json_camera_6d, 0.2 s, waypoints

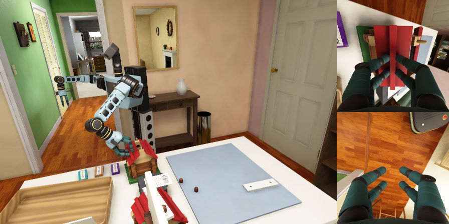R -930 -73 1775, 5 93 36, 52 28 -81, 26, tips 18 -21 131, 19 21 131, -19 22 131, -19 -21 131. L -200 196 1004, 63 62 47, 69 -72 2, 10, tips 18 13 130, 19 -13 131, -19 -13 131, -19 13 130. Base. Camera 674, -5 -93 -36
{"right": {"position": [-0.930, -0.073, 1.775], "rotation": [0.855, -0.228, 0.465, 0.515, 0.282, -0.809], "gripper": 0.026, "thumb": [0.018, -0.021, 0.131], "index": [0.019, 0.021, 0.131], "middle": [-0.019, 0.022, 0.131], "ring": [-0.019, -0.021, 0.131]}, "left": {"position": [-0.200, 0.196, 1.004], "rotation": [-0.352, -0.314, 0.882, 0.691, -0.723, 0.018], "gripper": 0.010, "thumb": [0.018, 0.013, 0.130], "index": [0.019, -0.013, 0.131], "middle": [-0.019, -0.013, 0.131], "ring": [-0.019, 0.013, 0.130]}, "base": [0.000, 0.000, 0.000]}

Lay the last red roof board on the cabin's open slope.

{"right": {"position": [-0.930, -0.073, 1.775], "rotation": [0.860, -0.219, 0.460, 0.507, 0.279, -0.815], "gripper": 0.026, "thumb": [0.018, -0.021, 0.131], "index": [0.019, 0.021, 0.131], "middle": [-0.019, 0.021, 0.131], "ring": [-0.019, -0.021, 0.131]}, "left": {"position": [-0.200, 0.197, 1.005], "rotation": [-0.353, -0.313, 0.882, 0.682, -0.731, 0.014], "gripper": 0.059, "thumb": [0.018, 0.041, 0.130], "index": [0.019, -0.035, 0.131], "middle": [-0.019, -0.034, 0.131], "ring": [-0.019, 0.040, 0.130]}, "base": [0.000, 0.000, 0.000]}
